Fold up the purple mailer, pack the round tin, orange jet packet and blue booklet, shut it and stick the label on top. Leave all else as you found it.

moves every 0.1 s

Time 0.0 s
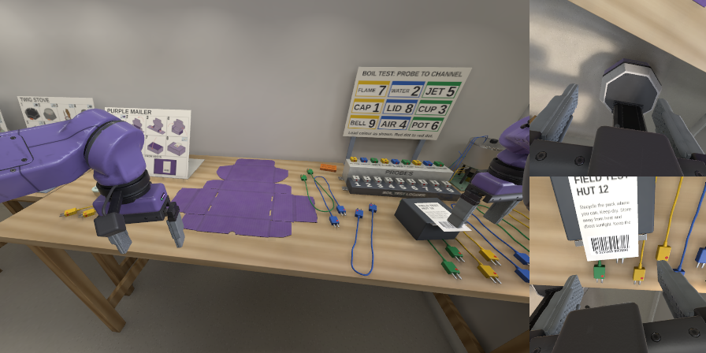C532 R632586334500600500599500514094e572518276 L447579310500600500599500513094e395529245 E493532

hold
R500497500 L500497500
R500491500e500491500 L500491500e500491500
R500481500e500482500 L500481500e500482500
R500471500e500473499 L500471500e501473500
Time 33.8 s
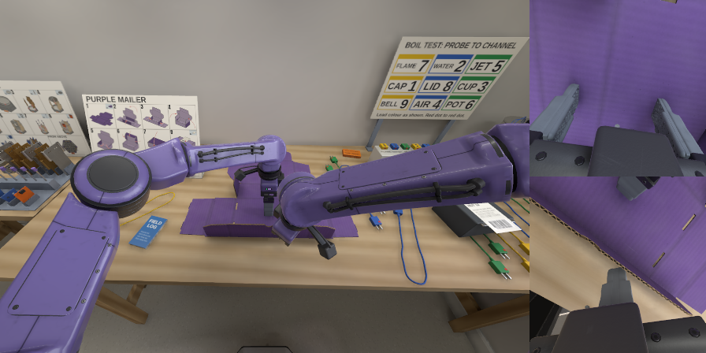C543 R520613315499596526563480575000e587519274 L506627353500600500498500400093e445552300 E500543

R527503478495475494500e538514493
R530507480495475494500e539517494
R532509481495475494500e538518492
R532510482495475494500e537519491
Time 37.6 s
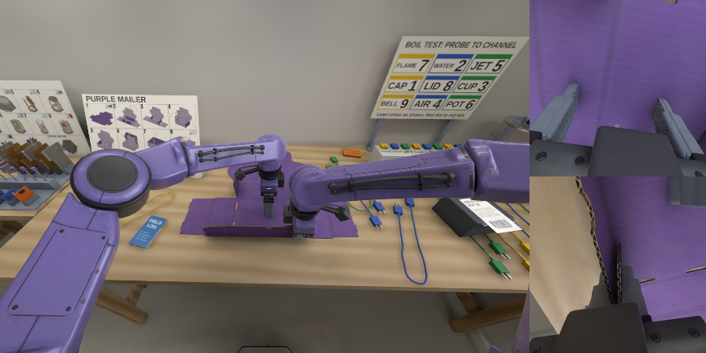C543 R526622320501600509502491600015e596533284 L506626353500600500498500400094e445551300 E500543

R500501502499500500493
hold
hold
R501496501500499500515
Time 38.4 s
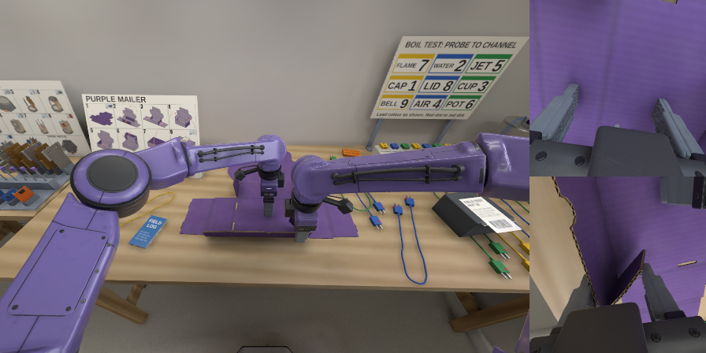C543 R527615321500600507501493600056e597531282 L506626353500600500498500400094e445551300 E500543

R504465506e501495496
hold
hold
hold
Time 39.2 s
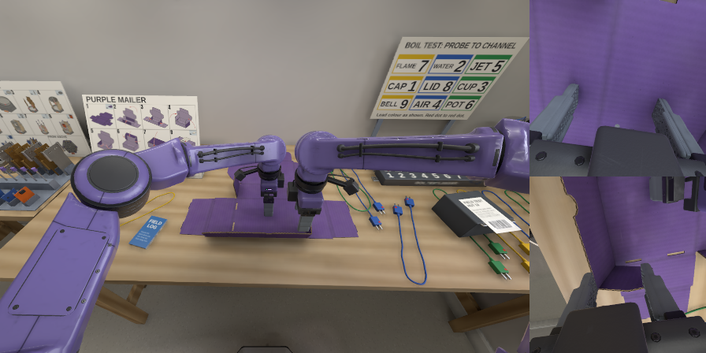C543 R528606323500600501501499600056e597530280 L506627353500600500498500400094e445552300 E500543

R501502503
hold
hold
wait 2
L494488499
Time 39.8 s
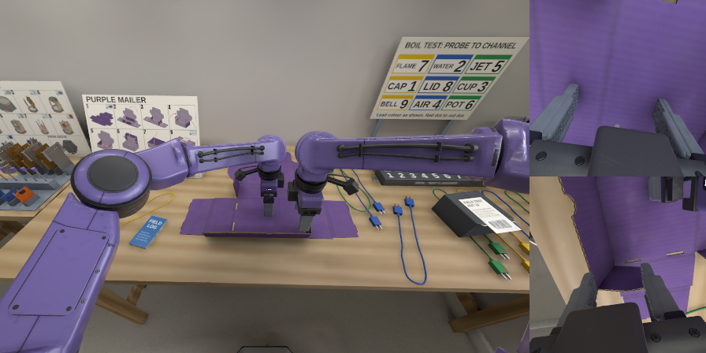C543 R528607323500600501501499600056e597530281 L506627353500600500498500400094e445552300 E500543

L487466498501500500500
L479445495502500500500
R497499501500500500517 L474433489504500500480e469461482
R486498512500500503500 L469443474
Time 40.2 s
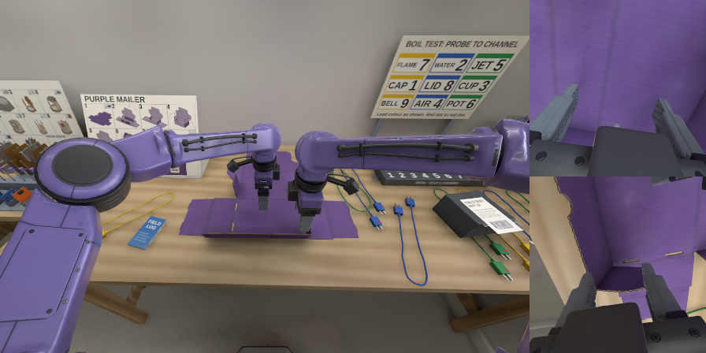C543 R528607323500600500501500600073e597530280 L501615351500600502498502400086e439543296 E500543

R474499527500500506518 L463458461503500500468
R463501540499500510500 L460476450503500500500
R458505544500500512503 L457487443502500500480
R459517537500501513500 L456493438502500500500e441480463
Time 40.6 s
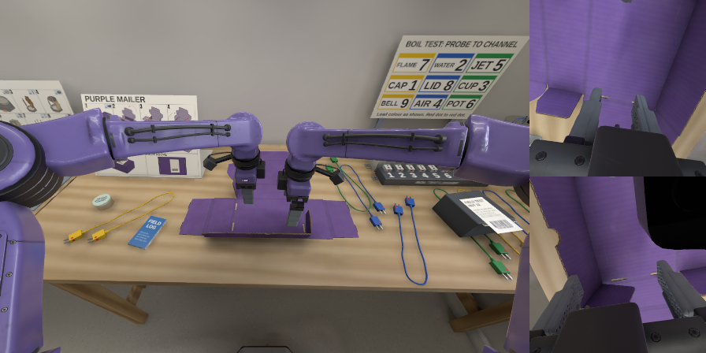C543 R519607332492600499501501600094e591533286 L490604339500600506498506400034e423533287 E500543

R463531527501501513500e486530525 L456495435502500500480e442487461
R469545516501501513500 L457496435502500500500e443492458
R475553508501500512500 L458499437502500501487e446497456
R483546503501500509500 L461512443502500501500e452504462
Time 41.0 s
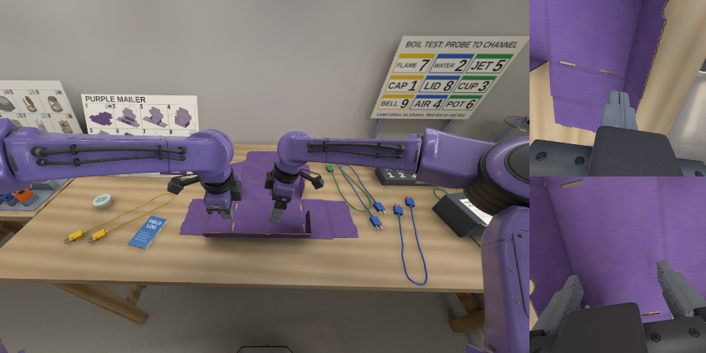C543 R509617339480598499502501600094e587542293 L477603320501600509498509400000e406529275 E500543

R491534500 L466528451503500501500e460512472
R496524499 L476547467503500500500e474517490
R499520499 L485558484504500500500e487519505
R500514500500500501500 L491550511508500500500e496517513
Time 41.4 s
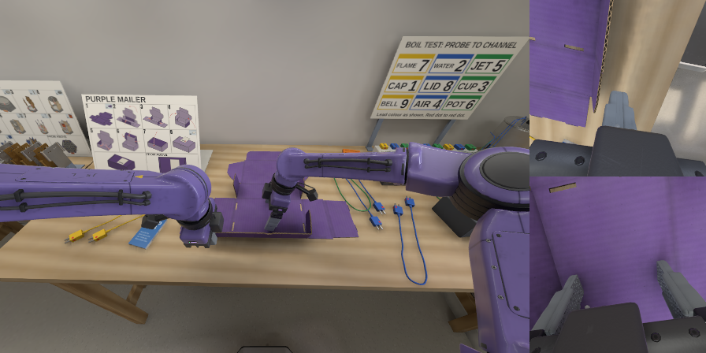C543 R506626340475597501502500600093e587547296 L469614308500599513498513401000e396533270 E500543

L493534532513500500500e500514513
L492517543e500511510
L493508543506500500514e502509509
L500504534498500500500e509507514
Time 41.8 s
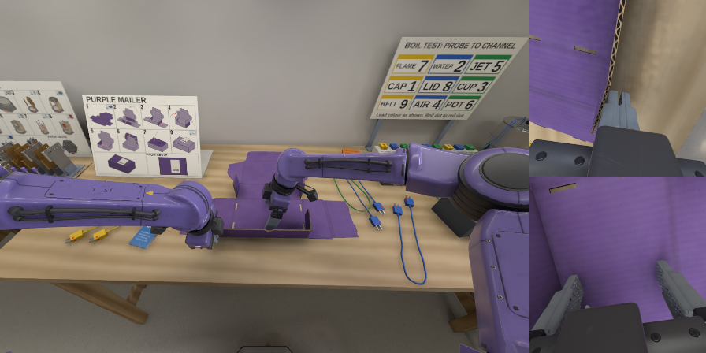C543 R506626340474597500502500600093e587548296 L466623318500597523498523403014e396537274 E500543

L510503525492500500526
L522501517489500500500
L532500510489500500512
L539500504491500500500
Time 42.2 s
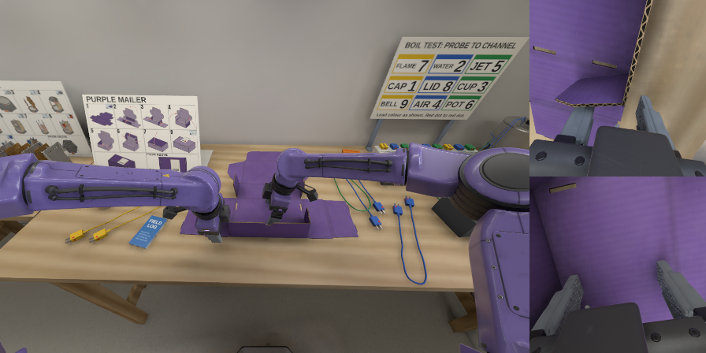C543 R506626340474597500502500600093e587547296 L471623324500599515498515401052e402538280 E500543

L541500499493500500497
L538500494
L533499491498500500480e524496511
L523499491e516497506
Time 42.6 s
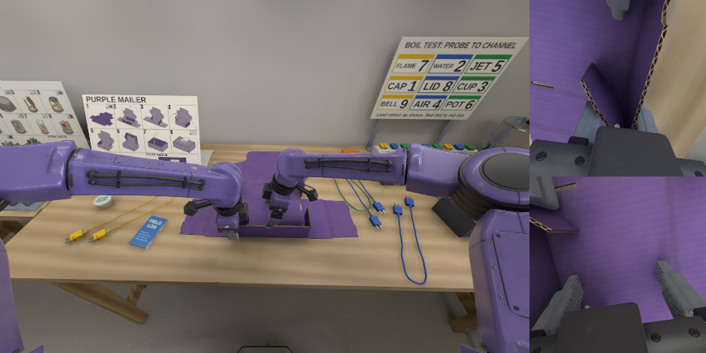C543 R506626340474597500502500600093e587547296 L482623323500600509499509400029e412535286 E500543

L514499492
hold
hold
hold
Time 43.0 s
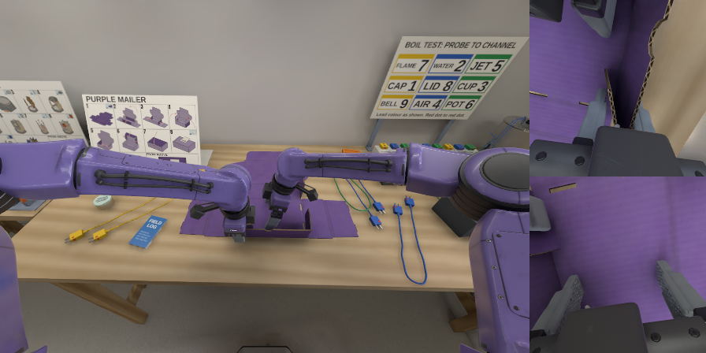C543 R506626340474597500502500600093e587547296 L486622320500600509498509400029e415535286 E500543

L501501501500500500488
hold
L500501502500500500497
hold
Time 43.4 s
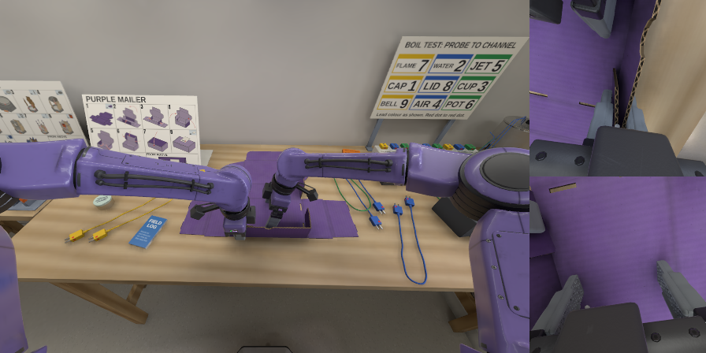C543 R506626340474597500502500600093e587547296 L486622320500600510499510400016e415535286 E500543

L500501501499500500492
hold
L500499500498500500515
L499491501
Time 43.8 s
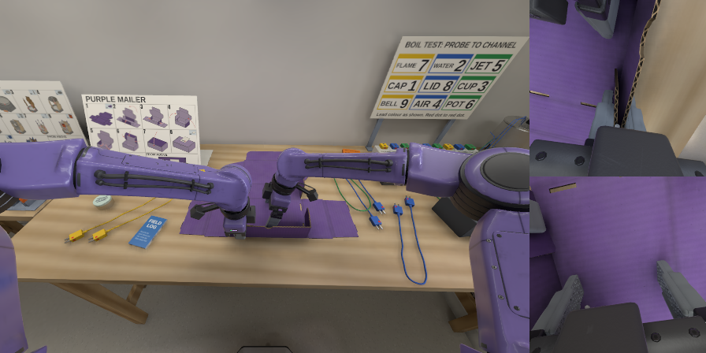C543 R506626340474597500502500600093e587547296 L486622321500600510499510401014e415535286 E500543

L499479504498501500540
L497462508494501500528
L495452514491501500512e497492493
L493457530491500500500e502499500
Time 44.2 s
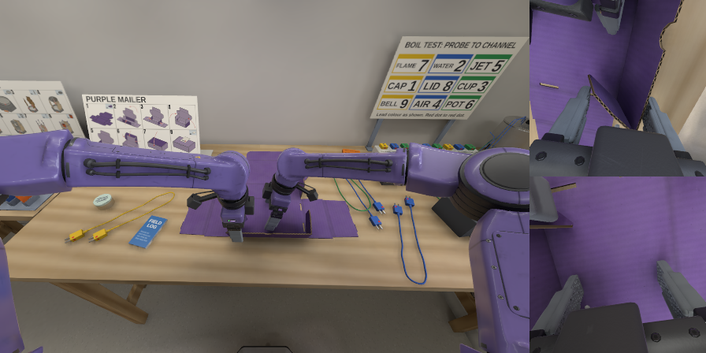C543 R506626340474597500502500600093e587547296 L485613322500600506498506400066e414532284 E500543

L491472548493500500510
L490487563
L490495570498500500509
L490498573e523521523
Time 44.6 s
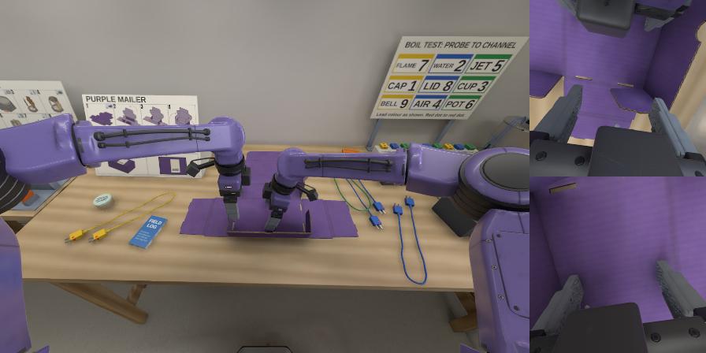C543 R506626340474597500502500600093e587547296 L482605337500600499498499400085e417535287 E500543

L490500573501500500509
L490505572501500500500
L490514567
L493532550
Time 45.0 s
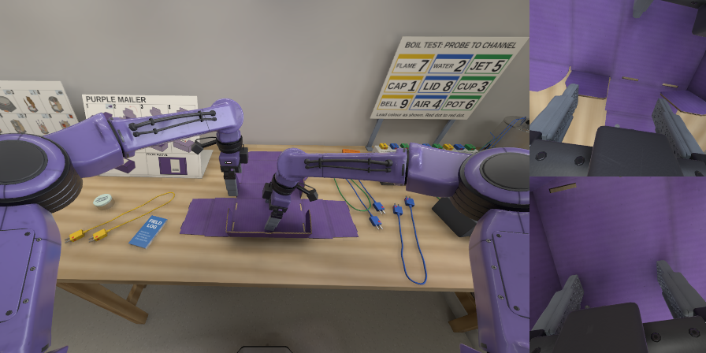C543 R506626340474597500502500600093e587547296 L479606358500600499498499400094e426542295 E500543

L495547532
L498544516
L499530508
Le498508503
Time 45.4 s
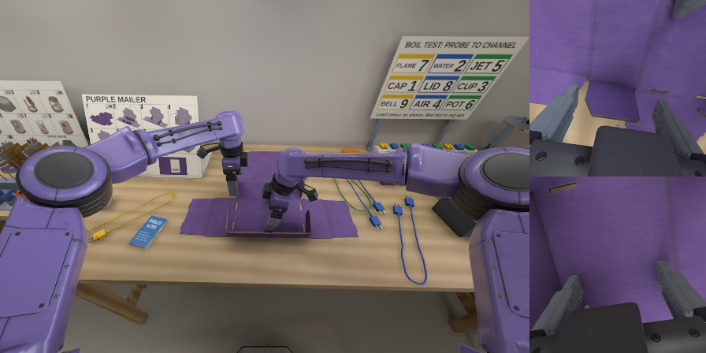C543 R506626340474597500502500600093e587547296 L478617366500600499498499400094e430550299 E500543

hold
hold
hold
hold
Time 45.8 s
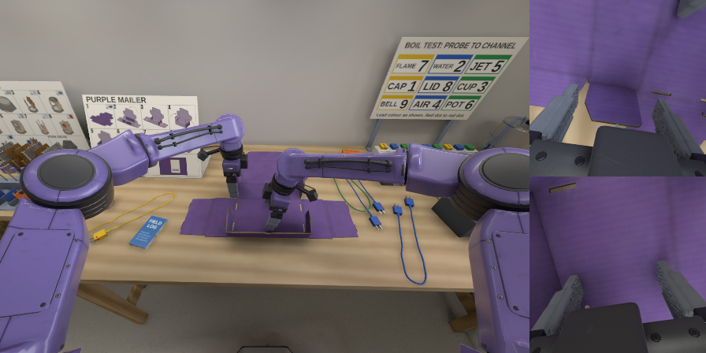C543 R506626340474597500502500600093e587548296 L478618366500600500498500400094e430551299 E500543

hold
hold
L500502503
L500503503
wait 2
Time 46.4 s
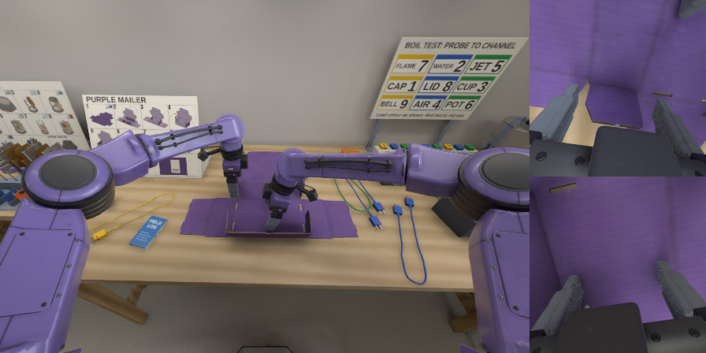C543 R506626340474597500502500600093e587548296 L478619366500600500498500400094e430551299 E500543

hold
L501501497
L501500492
L500495489499500500500
L500490489498500500500
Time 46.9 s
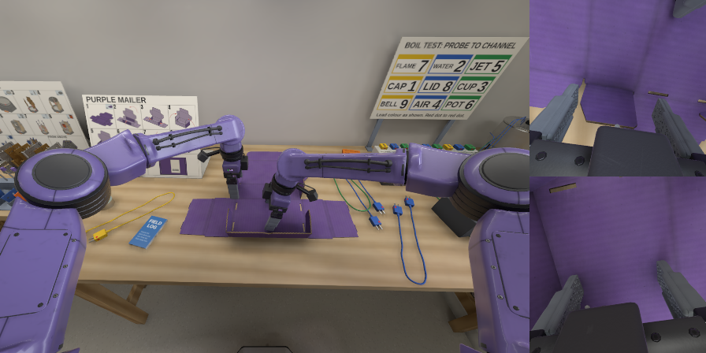C543 R506626340474597500502500600093e587548296 L478619364500600500498500400094e429550299 E500543

L499483487496500500500
L500479482494500500500
L500477474492500500500
L500477467490500500500
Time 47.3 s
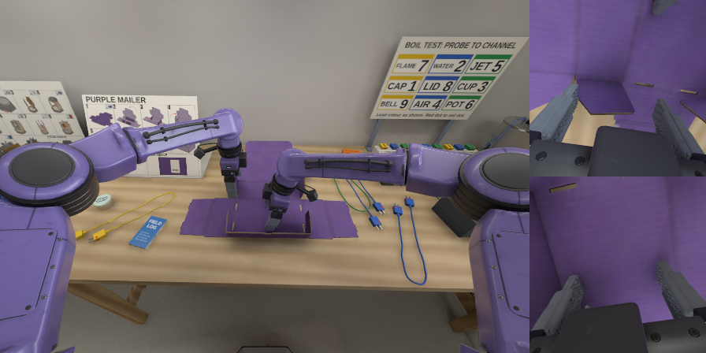C543 R506626340474597500502500600093e587547296 L478612360500600497499497400094e427546296 E500543

L500483461490500501500
R499501502 L500508510502500500500
hold
hold
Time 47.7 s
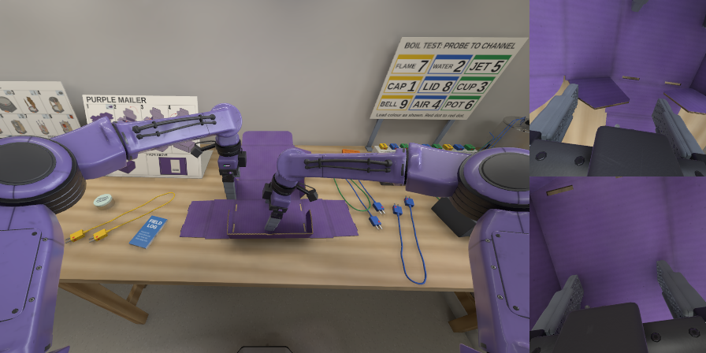C543 R506626340475597500501500600093e587547296 L478610357500600496499496400094e426543295 E500543

R500501502
hold
hold
R500505499 L499506506502498500500
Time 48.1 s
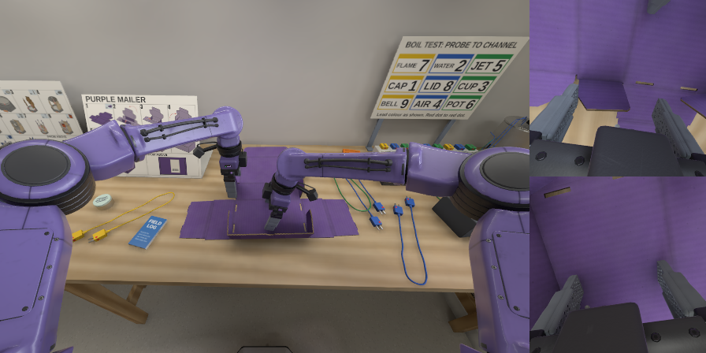C543 R506626340475597500502500600094e587547295 L478612359500600497498497400094e427545296 E500543

R500509500 L499512511503496500500
R500509500500500500500 L498516510503496500500e499510504
L499516505
L499509499500499500500
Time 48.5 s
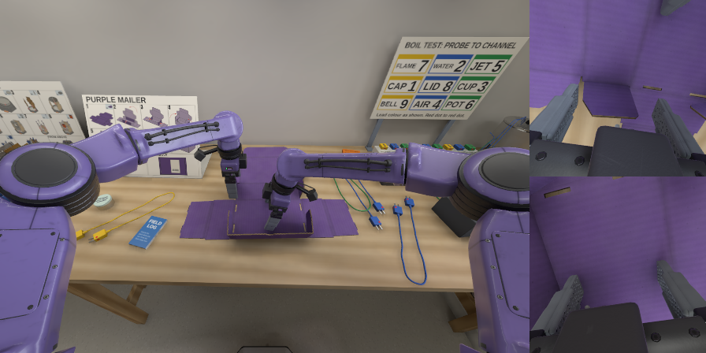C543 R506626340474597500502500600094e587547296 L478616362500600499502499400094e427547297 E500543

L500500494498500500500
L500490488496500500500
L500483483495500500500
L500480476493500500500
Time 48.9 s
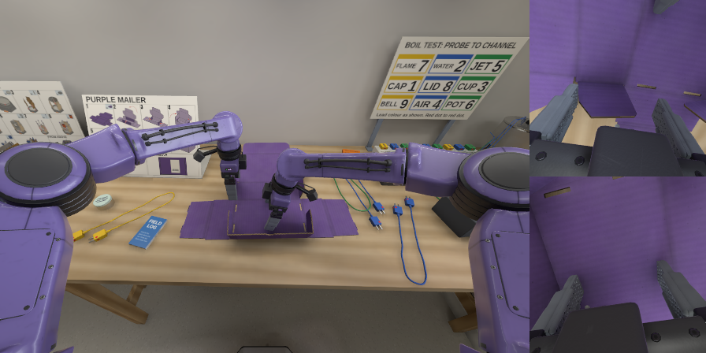C543 R506626340474597500502500600094e587547296 L478614359500600497502497400094e426546296 E500543

R500509500 L500479470492500500500
L501483463491500500500
L501489460491500500500
L501497459491500500500e485491490
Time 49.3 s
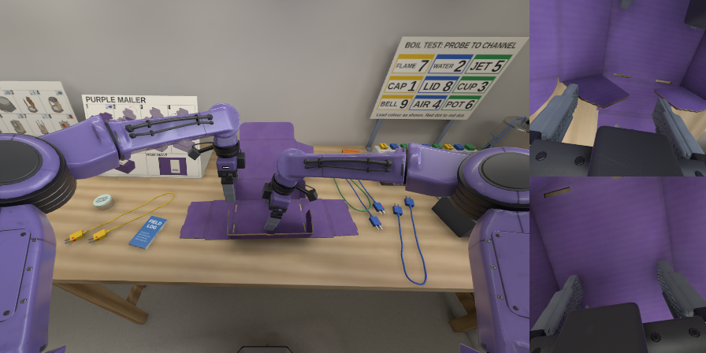C543 R506626340474597500502500600094e587547296 L478607350500600491502491400094e423540293 E500543

L501504462e484495492
L501510466494500500500
L500513472496500500500
L500514481500500500500
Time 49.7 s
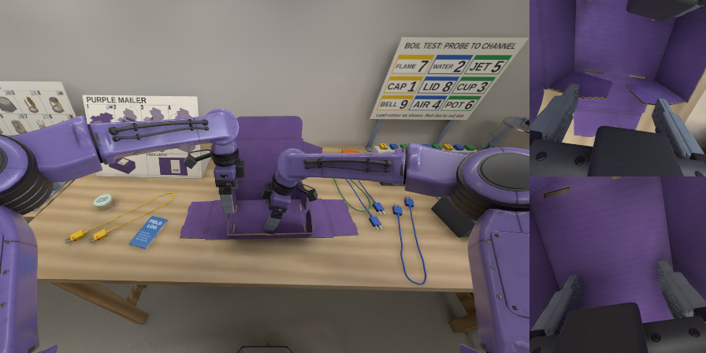C543 R506626340474597500502500600094e587548296 L478607339500599488502488401094e418538290 E500543

L500513490504500500500
L499512499506500500500
L499512505507500500486
L499512509506500500500
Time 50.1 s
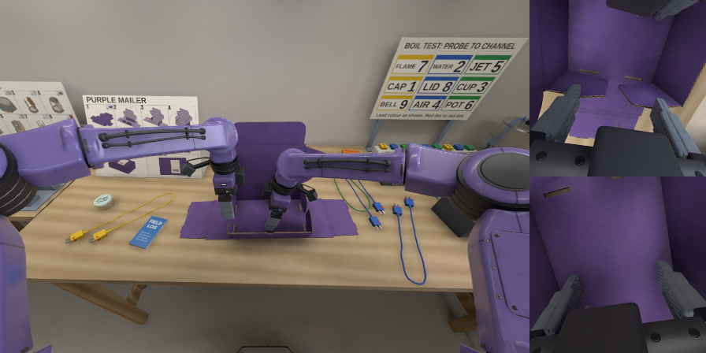C543 R506626340474597500502500600094e587547296 L478609337500600494503494400079e415537288 E500543

L500512509507501500486
L500513508
L500511507503500500494
L499512506
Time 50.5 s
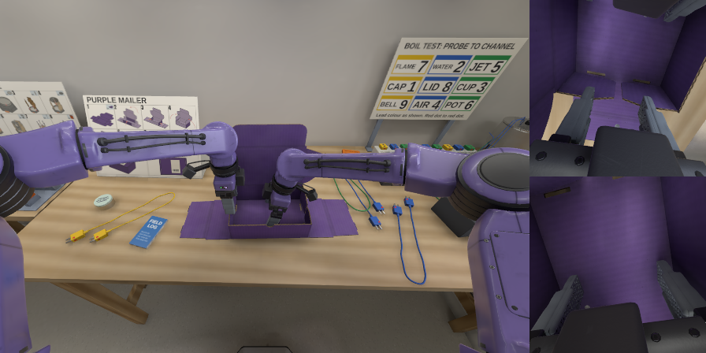C543 R506627340474597501502500600094e587548297 L478610339500600501502501400057e415537288 E500543

R501507499499501500493
R508495498499508499500
R517480498498515498491 L499511504
R524465497497521497500e516472479
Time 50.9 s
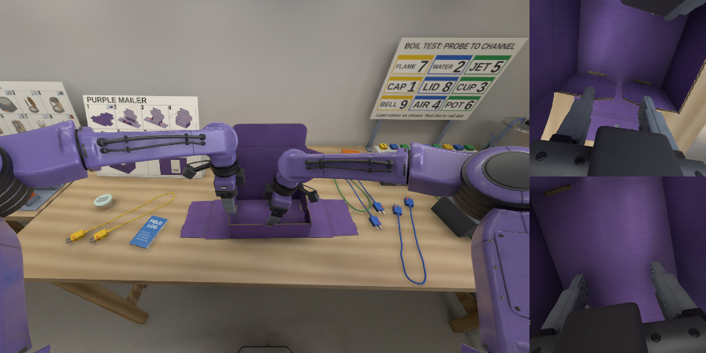C543 R508626339475597501507501600079e588546295 L478610339500600501502501400056e415537288 E500543

R527454496497524497492e517468475
R529454496497525497500e517470474
R531457497496526496492
R535463498496526496500
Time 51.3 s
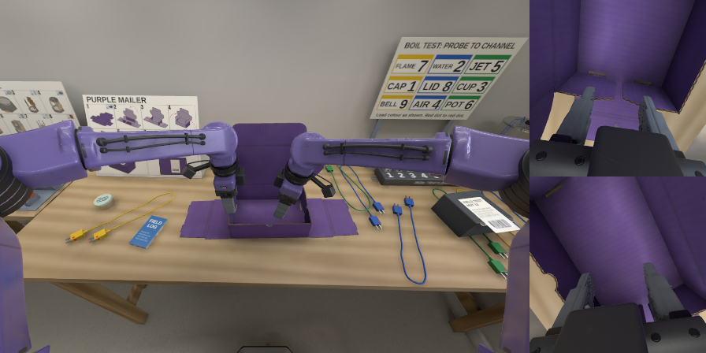C543 R516611338479598505532502595063e593536288 L478610340500600502502502400056e415537288 E500543

R540471499496526496492
R546481500496525496500
R551490502496525496492e523490475
R554496503496525496500e524495477
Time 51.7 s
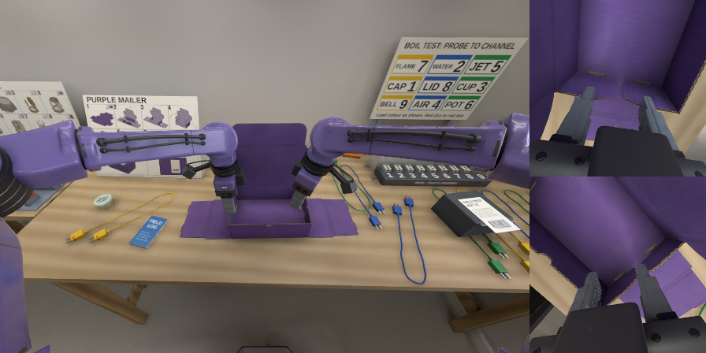C543 R529604337484598507556504583047e599530280 L478610340500600502502502400056e415537288 E500543

R557500504496526496493
R558502504496526496500
R558503504497526496492
R558503504497526496500
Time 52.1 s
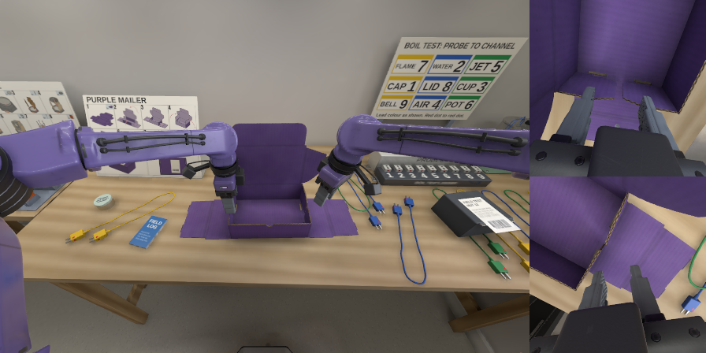C543 R546603337489599507576504564032e606529273 L478610339500600502502502400056e415537288 E500543

R558503504497525496492e518501480
R557504504496525496500e516502483
R556506505496525496492e514503485
R550512506496526496500e509502491
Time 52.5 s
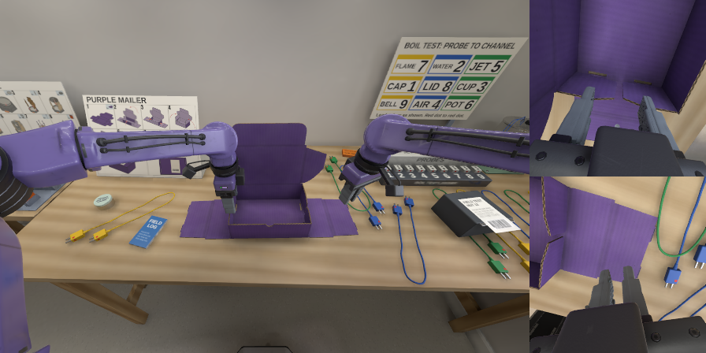C543 R564604338494600506591503542016e611530267 L478610339500600502503502400056e415537288 E500543

R543520507496526496493e504502497
R532530509497526496500e498503506
R523540510497525496493e493504514
R515548511497525496500e488505522
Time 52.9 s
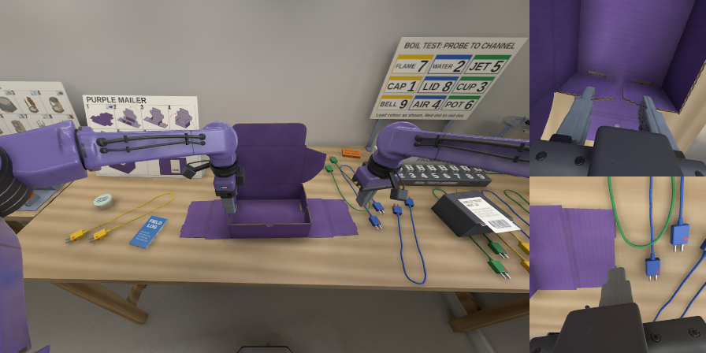C543 R575611339499600503599500516000e612531267 L478610340500600502503502400056e415537288 E500543

R510551512497524496500e485507526
R505540510498518497500
hold
hold
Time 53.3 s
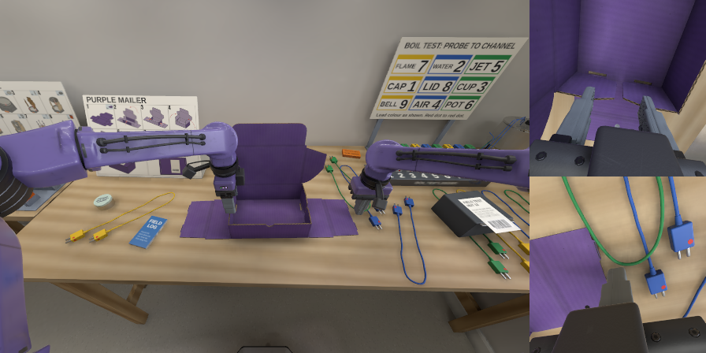C543 R578624342503600501600497495000e608532274 L478610339500600502503502400056e415537288 E500543

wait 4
R500502503
hold
hold
R499503499
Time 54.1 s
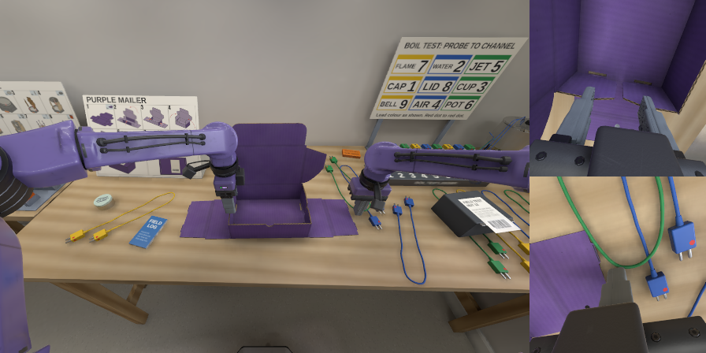C543 R578624342503600501600497494000e608532274 L478610339500600502503502400056e415537288 E500543

R499504495
R499510494499501500500
R499514497
R498514499
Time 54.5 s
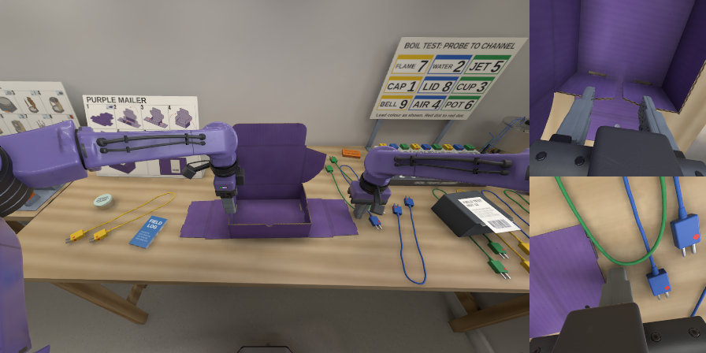C543 R577627340503600500600497493000e608532274 L478610340500600502503502400056e415537288 E500543

R496509501499500500500
R493504502
R489502502
hold
